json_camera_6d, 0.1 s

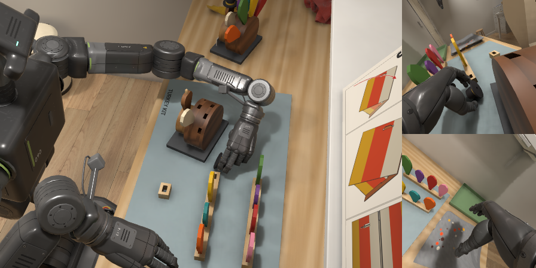R -111 232 813, 0 62 78, 98 15 -11, 96, tips 15 -12 123, 21 106 124, 4 106 125, -13 107 122, -28 104 102. L 70 77 1266, -33 69 64, 21 -61 76, 44, tips 14 -17 124, 23 -76 126, 6 -76 125, -10 -40 66, -21 -39 59. Base. Camera 1073, 0 -62 -78
{"right": {"position": [-0.111, 0.232, 0.813], "rotation": [0.190, -0.769, 0.610, 0.982, 0.152, -0.115], "gripper": 0.096, "thumb": [0.015, -0.012, 0.123], "index": [0.021, 0.106, 0.124], "middle": [0.004, 0.106, 0.125], "ring": [-0.013, 0.107, 0.122], "little": [-0.028, 0.104, 0.102]}, "left": {"position": [0.070, 0.077, 1.266], "rotation": [-0.921, -0.387, -0.049, 0.215, -0.608, 0.764], "gripper": 0.044, "thumb": [0.014, -0.017, 0.124], "index": [0.023, -0.076, 0.126], "middle": [0.006, -0.076, 0.125], "ring": [-0.010, -0.040, 0.066], "little": [-0.021, -0.039, 0.059]}, "base": [0.000, 0.000, 0.000]}

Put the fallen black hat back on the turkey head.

{"right": {"position": [-0.111, 0.232, 0.813], "rotation": [0.190, -0.769, 0.610, 0.982, 0.152, -0.115], "gripper": 0.096, "thumb": [0.015, -0.012, 0.123], "index": [0.021, 0.106, 0.124], "middle": [0.004, 0.106, 0.125], "ring": [-0.013, 0.107, 0.122], "little": [-0.028, 0.104, 0.102]}, "left": {"position": [0.068, 0.081, 1.269], "rotation": [-0.921, -0.386, -0.049, 0.214, -0.608, 0.765], "gripper": 0.044, "thumb": [0.015, -0.017, 0.124], "index": [0.023, -0.076, 0.126], "middle": [0.006, -0.076, 0.125], "ring": [-0.010, -0.040, 0.066], "little": [-0.022, -0.039, 0.060]}, "base": [0.000, 0.000, 0.000]}
